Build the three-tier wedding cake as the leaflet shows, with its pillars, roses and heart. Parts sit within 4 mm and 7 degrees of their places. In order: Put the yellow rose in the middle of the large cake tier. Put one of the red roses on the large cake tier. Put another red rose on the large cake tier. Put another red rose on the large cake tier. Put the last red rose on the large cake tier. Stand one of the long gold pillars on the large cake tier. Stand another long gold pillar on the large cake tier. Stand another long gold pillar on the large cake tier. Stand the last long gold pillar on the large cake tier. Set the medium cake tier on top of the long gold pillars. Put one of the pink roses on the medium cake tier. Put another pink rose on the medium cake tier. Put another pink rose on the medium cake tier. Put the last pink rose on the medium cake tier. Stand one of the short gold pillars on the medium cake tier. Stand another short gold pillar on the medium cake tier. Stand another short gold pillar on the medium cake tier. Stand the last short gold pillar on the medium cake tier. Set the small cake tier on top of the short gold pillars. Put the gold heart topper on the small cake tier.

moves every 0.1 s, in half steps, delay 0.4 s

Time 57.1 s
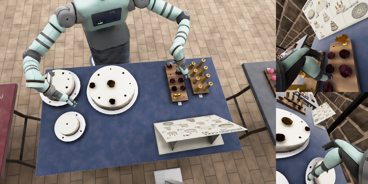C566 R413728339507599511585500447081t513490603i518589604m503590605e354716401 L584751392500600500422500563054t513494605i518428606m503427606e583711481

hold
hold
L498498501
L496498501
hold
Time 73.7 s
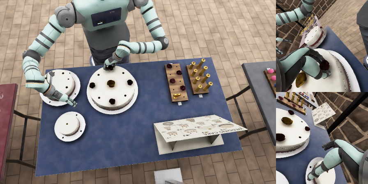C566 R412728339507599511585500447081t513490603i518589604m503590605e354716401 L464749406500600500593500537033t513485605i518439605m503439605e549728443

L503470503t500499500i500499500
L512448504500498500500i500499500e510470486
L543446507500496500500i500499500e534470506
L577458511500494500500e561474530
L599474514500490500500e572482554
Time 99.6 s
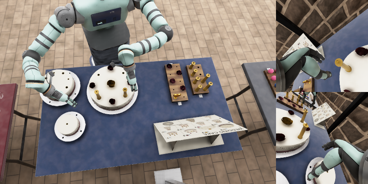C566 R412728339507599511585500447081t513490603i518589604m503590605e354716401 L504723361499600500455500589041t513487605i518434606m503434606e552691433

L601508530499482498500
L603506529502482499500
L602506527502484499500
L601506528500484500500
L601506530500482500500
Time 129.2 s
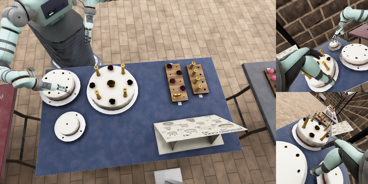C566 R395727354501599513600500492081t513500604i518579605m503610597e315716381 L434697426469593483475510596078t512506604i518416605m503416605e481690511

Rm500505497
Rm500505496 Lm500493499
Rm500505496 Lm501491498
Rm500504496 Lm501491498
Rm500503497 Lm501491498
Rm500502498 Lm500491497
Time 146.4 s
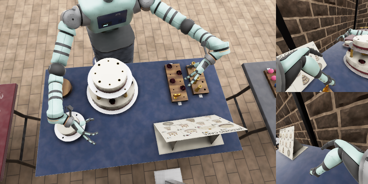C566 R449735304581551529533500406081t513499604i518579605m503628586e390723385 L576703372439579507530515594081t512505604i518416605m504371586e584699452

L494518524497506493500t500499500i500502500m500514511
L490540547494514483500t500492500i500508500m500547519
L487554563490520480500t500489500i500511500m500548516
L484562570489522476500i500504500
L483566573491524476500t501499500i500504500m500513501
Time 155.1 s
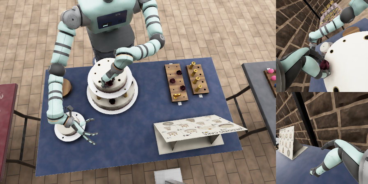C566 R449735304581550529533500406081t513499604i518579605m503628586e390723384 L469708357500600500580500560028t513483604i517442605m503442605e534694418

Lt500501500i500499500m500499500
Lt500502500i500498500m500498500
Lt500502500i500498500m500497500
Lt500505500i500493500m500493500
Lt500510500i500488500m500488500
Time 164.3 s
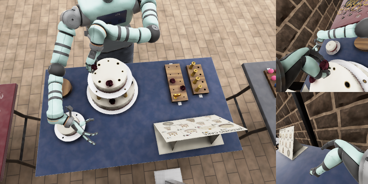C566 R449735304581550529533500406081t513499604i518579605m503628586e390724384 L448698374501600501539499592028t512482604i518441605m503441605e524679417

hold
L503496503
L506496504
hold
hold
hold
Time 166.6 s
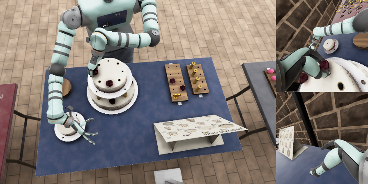C566 R449735304581550529533500406081t513499604i518579605m503628586e390724384 L448708373500600500539500592030t513483604i517440605m503441605e526685417

Lt500509500i500490500m500490500
Lm500491500
hold
L501492504i500498500
L503468503
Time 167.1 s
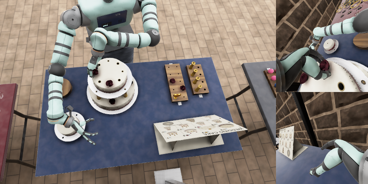C566 R449735304581550529533500406081t513499604i518579605m503628586e390723384 L448708373500600500539500592040t512487604i518435605m503434605e526685417

L510446505
L544452509500496500500
L579470515500490500500e564496510
L601492517500488500500
L607506517500486500500
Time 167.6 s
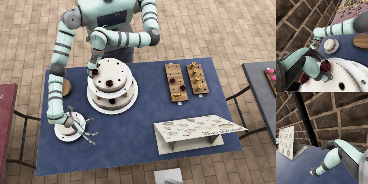C566 R449735304581550529533500406081t513499604i518579605m503628586e390723384 L449704373500600500539500592053t512494604i518428605m503427605e526681417

L607514517500486500500
L607516517499488498500
L608516519501488497500e584526541
L608520519502486499500e580530547
L605528518502486499500e576534552
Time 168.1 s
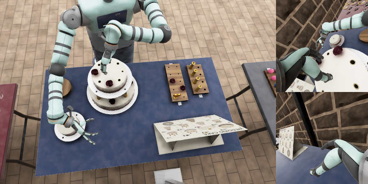C566 R449735304581551529533500406081t513499604i518579605m503628586e390723384 L472700377499600500530501595053t512494604i518428605m503427605e549682422

L603536517501488497500e571540556
L598546516501488497500e563546559
L596552515502488499500e556550562
L592556516500488500500
L592556516500488500500
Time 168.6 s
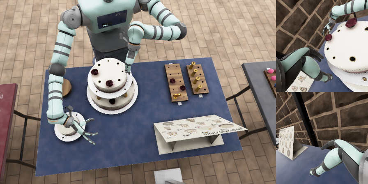C566 R449735304581550529533500406081t513499604i518579605m503628586e390723384 L501707381500600499518501598053t512494604i518428605m503427605e571690436

L592554516502488499500
L592556516501488497500
L591556514499488498500
L591554514500488500500e520536569
L591554514500490500500
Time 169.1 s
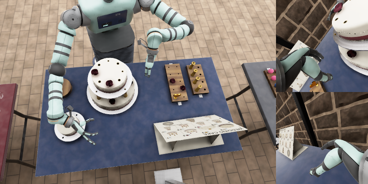C566 R449735304581550529533500406081t513499604i518579605m503628586e390723384 L527722385499600500507500600053t512494604i518428605m503427605e585702456

L589556515499490498500
L589556515499488498500
L587554514500488500500
L564550510500492500500
L539542507499494498500
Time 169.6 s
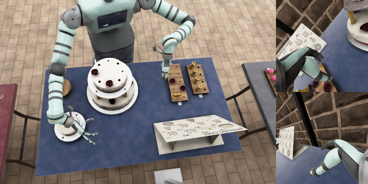C566 R449735304581551529533500406081t513499604i518579605m503628586e390723384 L553739388500600500496500600053t512494604i518428605m503427605e591710476

L517524504
L503504503
hold
hold
hold
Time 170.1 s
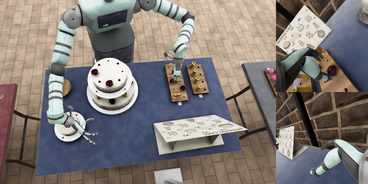C566 R450735304581551529533500406081t513499604i518579605m503628586e390723384 L571753391500600500488500599053t512494604i518428605m503427605e592714485

hold
L496498501
hold
L498496501
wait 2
L501522502t500496500i500503500m500503500
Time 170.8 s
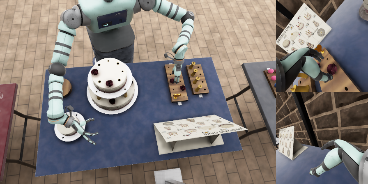C566 R449735304581551529533500406081t513499604i518579605m503628586e390723384 L570753391500600500488500599053t512494604i518428605m503427605e592714485

L501546504t500494500i500505500m500505500
L501550504i500505500m500505500
L501540502t500495500i500505500m500505500
L500520500t500496500i500505500m500505500
L499504503t500496500i500505500m500505500
Lt500496500i500505500m500505500
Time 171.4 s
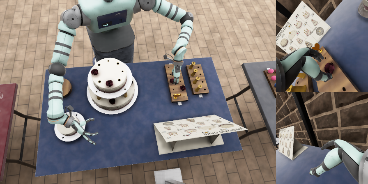C566 R449735304581551529533500406081t513499604i518579605m503628586e390723384 L570760391500600500488500599046t512490604i518431605m503431605e590718485

Lt500501500i499500500m500505500
Li500499500m500505500
Lt500497500i500502500m500500499
Lt501491499i500505499m500500499
L499498503i500506499m500501499
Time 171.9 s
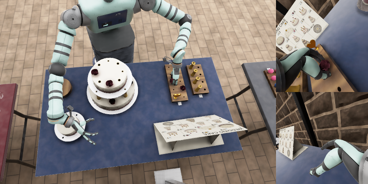C566 R449735304581551529533500406081t513499604i518579605m503628586e390723384 L571764391500600500488500599036t512486604i518437605m503438605e590720486

Lt500494499i500504499
Lt500494499i500504499m500503499
L498484501
L498462501i500505500m500504500
L489440500t500494499m500503500
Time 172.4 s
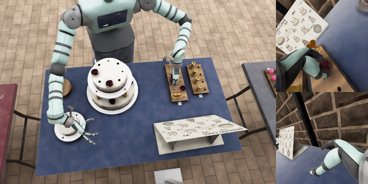C566 R449735304581551529533500406081t513499604i518579605m503628586e390723384 L571764391500600500488500599033t513484604i518438605m503438605e590720486

L469420497
L447416495t500493499i499505499m500503499
L428426491t501492499
L418434488t501491499i500506499
L416436487t501490499i500506499m501503500
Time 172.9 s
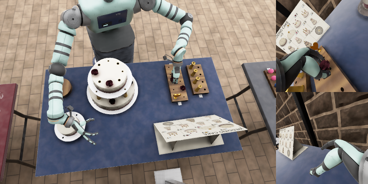C566 R450735304581551529533500406081t513499604i518579605m503628586e390723384 L569755391500600500488500599032t513484604i518439605m503440605e591714483

L417436489t501490498
L417434489t501489498i500508498m500505499
L417434489
L417436489
L417436489
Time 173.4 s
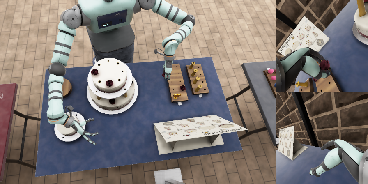C566 R449735304581551529533500406081t513499604i518579605m503628586e390723384 L548736387500600500488500599030t513483604i518440605m503440605e589708467

L417436489e454458425
L417436489
L417436489
L417436489
L417436491
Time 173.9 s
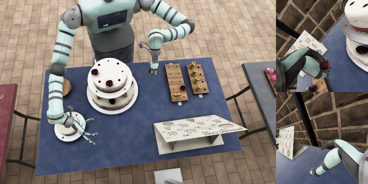C566 R449735304581551529533500406081t513499604i518579605m503628586e390723384 L525719383501600500488500599028t513482604i518441605m503441605e579695446

L415440490e430450452
L412448489e425458456
L424468491e433470465
L445498495e457498476
L472512500
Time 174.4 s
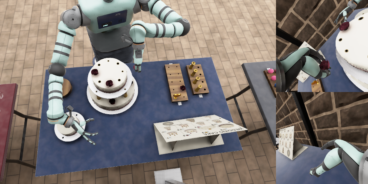C566 R449735304581551529533500406081t513499604i518579605m503628586e390723384 L501702380501600500488500599028t513482604i518441605m503441605e562678430

L492508501
hold
hold
hold
L501496504
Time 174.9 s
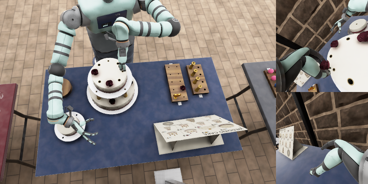C566 R449735304581550529533500406081t513499604i518579605m503628586e390724384 L486699377500600500488500599028t513482604i518441605m503441605e551674424

hold
L504496505
hold
hold
hold
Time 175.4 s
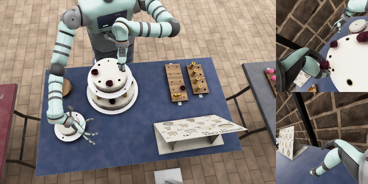C566 R449735304581550529533500406081t513499604i518579605m503628586e390724384 L486699377500600500488500599028t513482604i518441605m503441605e551674424

L501512504
L504526505
L504526505
L501524504
L501524502
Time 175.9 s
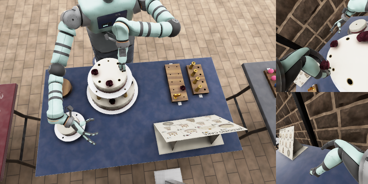C566 R449735304581550529533500406081t513499604i518579605m503628586e390724384 L486700378500600500488500599028t513482604i518441605m503441605e552675425

L501522504
L501510504
hold
L501498504
hold
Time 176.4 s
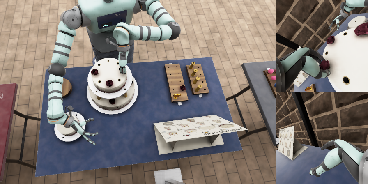C566 R449735304581550529533500406081t513499604i518579605m503628586e390724384 L486708378500600500488500599028t513482604i518441605m503441605e553680424

Lt500492498i499505499m500502499
L501496502t500497500i500502500m500501500
L501494502t500501500i500499500m500499500
Lt500501500i500499500m500499500
Lt500501500i500498500m500498500
Lt500502500i500498500m500497500
Lt500505500i500494500m500493500
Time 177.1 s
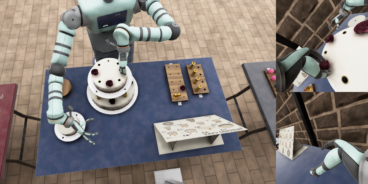C566 R449735304581550529533500406081t513499604i518579605m503628586e390724384 L486708378500600500488500599030t513483604i518441605m503441605e553680424

Lt500511500i500489500m500489500
Lt500508500i500491500
hold
L501492504
L506472504
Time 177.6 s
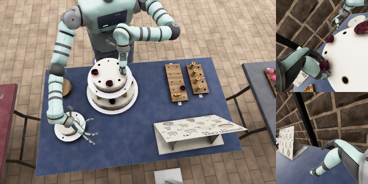C566 R449735304581550529533500406081t513499604i518579605m503628586e390724384 L486708378500600500488500599040t512487604i518435605m503435605e553680424

L517456504e507486506
L550480502e534514517
L584518502e564542533
L600540503e572560543
L598542503e565564548
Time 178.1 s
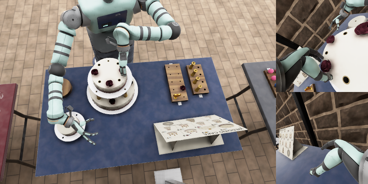C566 R449735304581550529533500406081t513499604i518579605m503628586e390723384 L487704378500600500488500599053t512494604i518428605m503428605e554677425

L595544502
L593544503
L593546503
L595546502
L597546502
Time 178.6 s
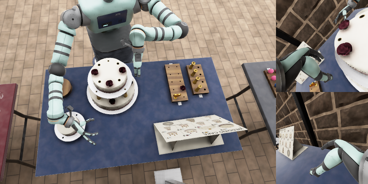C566 R450735304581551529533500406081t513499604i518579605m503628586e390723384 L510711378500600500489500599053t512494604i518428605m503428605e572691437

L595546502e531546559
L595544502e524542557
L595544502e521534554
L595544502
L593546503
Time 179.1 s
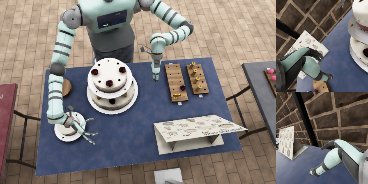C566 R449735304581551529533500406081t513499604i518579605m503628586e390723384 L537725378500600500489500599053t512494604i518428605m503428605e584704455

L592544501
L594544500
L595544502
L591544502
L567542502
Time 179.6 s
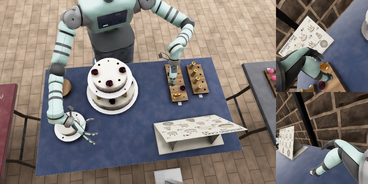C566 R449735304581551529533500406081t513499604i518579605m503628586e390723384 L563738378500600500489500599053t512494604i518428605m503428605e589711469

L539538502
L518520502
hold
hold
hold
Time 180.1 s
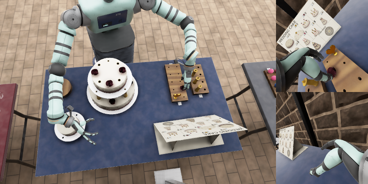C566 R450735304581551529533500406081t513499604i518579605m503628586e390723384 L586751378500600500489500599053t512494604i518428605m503428605e589715474

hold
hold
L496498501
L496498500
hold
hold
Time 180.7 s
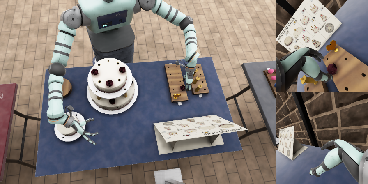C566 R449735304581551529533500406081t513499604i518579605m503628586e390723384 L587753378500600500488500599054t512494604i518428605m503428605e589716475

L499496503
hold
L499510503t500494500i500505500m500505500
L500534504
L501546504i500505500m500505500
L501544504t500495500i500505500m500505500
L499530503t500496500i500505500m500505500
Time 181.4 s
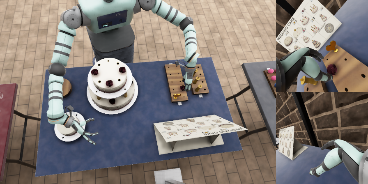C566 R449735304581551529533500406081t513499604i518579605m503628586e390723384 L587753377500600500488500599053t512494604i518428605m503428605e589716474

L498512501t500496500i500505500m500505500
L499500503t500496500i500505500m500505500
Lt500501500i500502500m500505500
Lt500497500m500501500
Lt501493499i500503499
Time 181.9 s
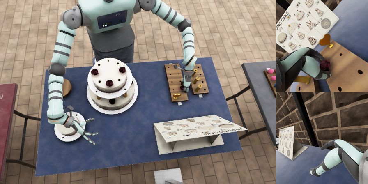C566 R450735304581551529533500406081t513499604i518579605m503628586e390723384 L587764378500600500488500599037t513486605i518436605m503436605e587721475

Lt501489498i500505499m500501499
Lt501491498m501502499
Lt500491499i499507499m501505499
L499484503
L499464503t500491499m500505499
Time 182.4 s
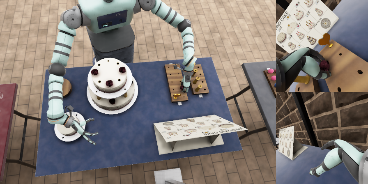C566 R449735304581551529533500406081t513499604i518579605m503628586e390723384 L587764378500600500488500599034t513485605i518439605m503438606e587721475

L488442502
L465424505t501490498i500506499
L444424511
L423434512t501489498i500507499m500504499
L413444514
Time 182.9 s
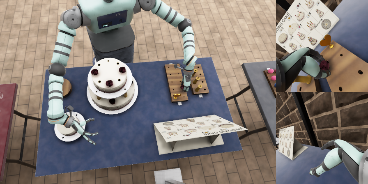C566 R450735304581551529533500406081t513499604i518579605m503628586e390723384 L587759378500600500488500599030t513483604i517440605m504440605e588718475

L409446513
L409444513
L409446513
L409446513
L409446513
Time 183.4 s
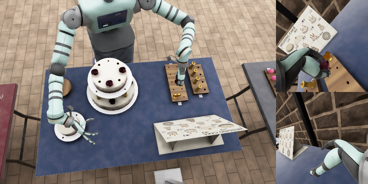C566 R449735304581551529533500406081t513499604i518579605m503628586e390723384 L568742380501600500488501599029t513482604i518441605m503440605e590711472

L411446515e478476442
L411446515
L411444515
L411444513
L411446513
